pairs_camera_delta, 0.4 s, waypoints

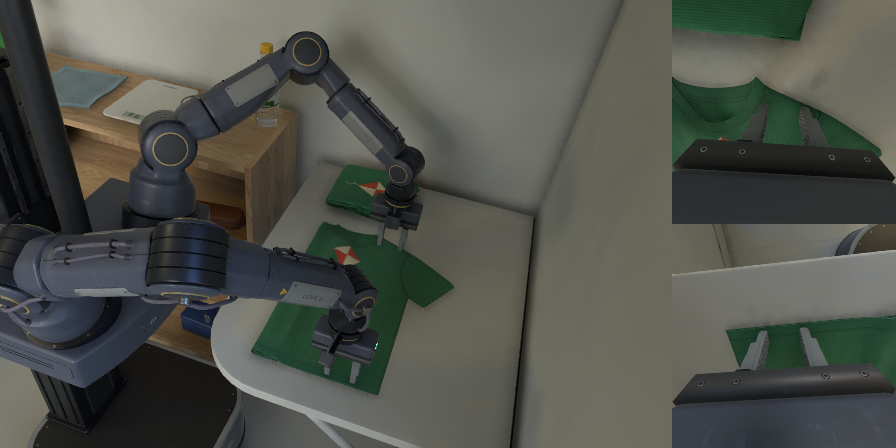R 10 280 1068, -7 76 65, -94 -26 21, 40. L 133 44 1359, -8 76 65, 94 27 -20, 40. Base. Camera 1684, 8 -76 -65

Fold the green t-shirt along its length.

R: position x=-1 y=+6 z=+5 | L: position x=-1 y=+6 z=+6 | base forward=+0 left=+0 turn_left=+0.0
